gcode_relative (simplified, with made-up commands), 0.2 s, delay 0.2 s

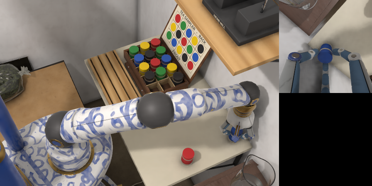R 560 -329 921, 11 -4 -99, 4 100 -3, 42, tips 0 -29 146, 25 15 146, -25 15 147. Base. Camera -131 -556 2054, 39 42 -82, 74 -67 1

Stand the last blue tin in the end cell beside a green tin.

G91 G1 X0.0 Y0.0 Z0.0 A0.0 B0.0 C0.0 S23.4
M100 (thumb) 0.0 1.1 -0.8
M100 (index) -2.8 -1.7 -1.8
M100 (middle) 3.0 -1.7 -1.8
